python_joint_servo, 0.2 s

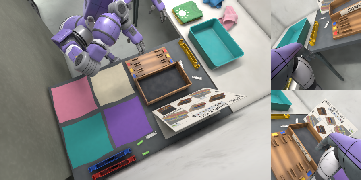R joints 160 17 -71 110 -90 109 -87, 433 29 232, 1 0 -100, 100 -3 1, 85, tips 15 -3 124, 21 96 126, 4 98 125, -12 98 122. L joints 5 66 81 133 90 -101 20, 347 404 107, 0 0 -100, -100 0 0, 96, tips 15 12 123, 21 -106 124, 4 -106 125, -13 -107 122. Torso joints 211. Base. Camera 717 -390 933, -16 27 -95, 79 61 4
right.servo_j([2.786, 0.297, -1.234, 1.924, -1.579, 1.909, -1.513])
right.gripper.move(0.085)
right.move_thumb(0.015, -0.003, 0.124)
right.move_index(0.021, 0.096, 0.126)
right.move_middle(0.004, 0.098, 0.125)
right.move_ring(-0.012, 0.098, 0.122)
left.servo_j([0.084, 1.156, 1.407, 2.328, 1.570, -1.759, 0.353])
left.gripper.move(0.096)
left.move_thumb(0.015, 0.012, 0.123)
left.move_index(0.021, -0.106, 0.124)
left.move_middle(0.004, -0.106, 0.125)
left.move_ring(-0.013, -0.107, 0.122)
torso.move(0.211)
base.move(0.000, 0.000, 0.000)

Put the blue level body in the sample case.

right.servo_j([2.748, 0.412, -1.259, 1.964, -1.637, 1.903, -1.562])
right.gripper.move(0.066)
right.move_thumb(0.015, 0.009, 0.124)
right.move_index(0.021, 0.085, 0.126)
right.move_middle(0.004, 0.086, 0.125)
right.move_ring(-0.012, 0.086, 0.122)
